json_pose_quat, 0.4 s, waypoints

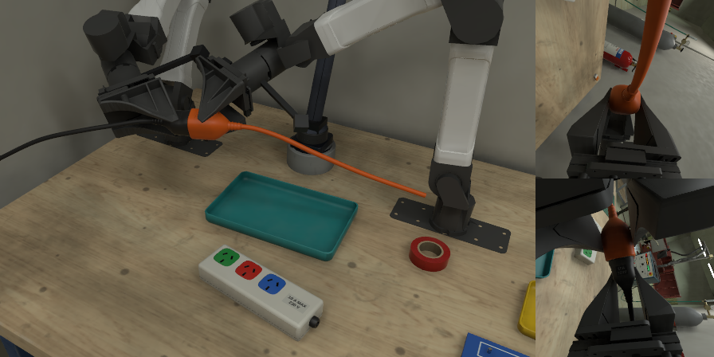R 291 -104 201, 56 79 -25, 32 8 94, 31. L 274 -55 202, 91 -33 -26, 31 9 95, 41. Camera 803 344 566, -72 -40 -57, -49 87 0
{"right": {"position": [0.291, -0.104, 0.201], "rotation": [0.120, 0.320, 0.724, 0.600], "gripper": 0.031}, "left": {"position": [0.274, -0.055, 0.202], "rotation": [0.530, 0.604, 0.515, 0.298], "gripper": 0.041}}

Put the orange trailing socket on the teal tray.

{"right": {"gripper": 0.054}, "left": {"gripper": 0.031}}
